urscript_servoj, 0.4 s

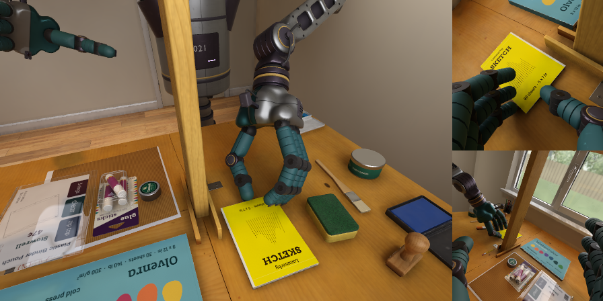R joints 70 39 3 122 78 77 -109, 528 -444 320, 85 53 -7, 52 -78 35, 202, tips 0 -119 232, 37 116 235, 0 116 235, -37 116 235. L joints 33 95 56 89 -139 41 116, 882 -86 39, 58 -34 -74, -73 -61 -29, 43, tips 0 38 232, 37 -34 235, 0 -34 235, -37 -33 235. Torso joints 185. Camera 1204 -286 413, -77 28 -58, 36 93 -2
servoj([1.2155, 0.6838, 0.0521, 2.1280, 1.3698, 1.3411, -1.8963]) # right
rq_move(0) # right
set_thumb([0.000, -0.119, 0.232]) # right
set_index([0.037, 0.116, 0.235]) # right
set_middle([0.000, 0.116, 0.235]) # right
set_ring([-0.037, 0.116, 0.235]) # right
servoj([0.5765, 1.6500, 0.9842, 1.5452, -2.4244, 0.7167, 2.0219]) # left
rq_move(200) # left
set_thumb([0.000, 0.038, 0.232]) # left
set_index([0.037, -0.034, 0.235]) # left
set_middle([0.000, -0.034, 0.235]) # left
set_ring([-0.037, -0.033, 0.235]) # left
set_torso([0.185])

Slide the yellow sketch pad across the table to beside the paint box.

servoj([1.2164, 0.6827, 0.0518, 2.1293, 1.3687, 1.3423, -1.8970]) # right
servoj([0.5749, 1.6364, 0.9928, 1.5692, -2.4430, 0.7508, 2.0385]) # left
rq_move(197) # left
set_thumb([0.000, 0.040, 0.233]) # left
